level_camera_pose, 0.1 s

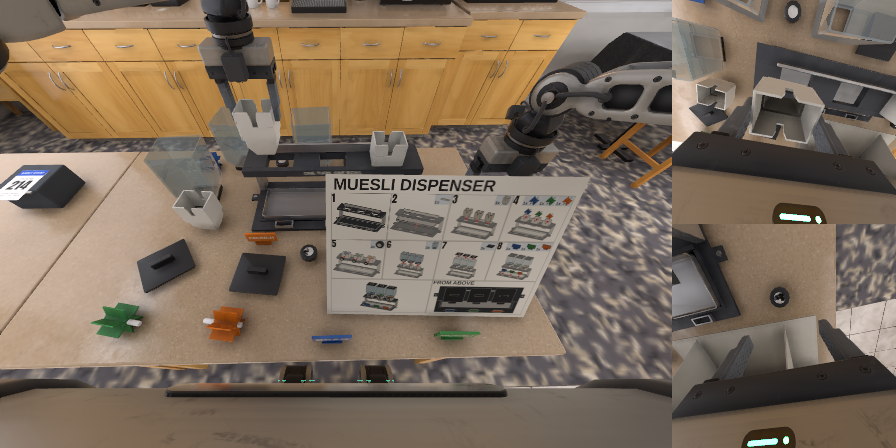R 330 360 347, 0 100 0, 100 0 2, 92. L -165 245 456, 0 100 -1, 100 0 1, 75. Base. Head 0 54. Camera 1291, 0 81 58, 100 0 0
R583590337500600500600500502092 L459561364500600499600500501075 B500500500 E500500

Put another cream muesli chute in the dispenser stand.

L464565366501600500600499502065
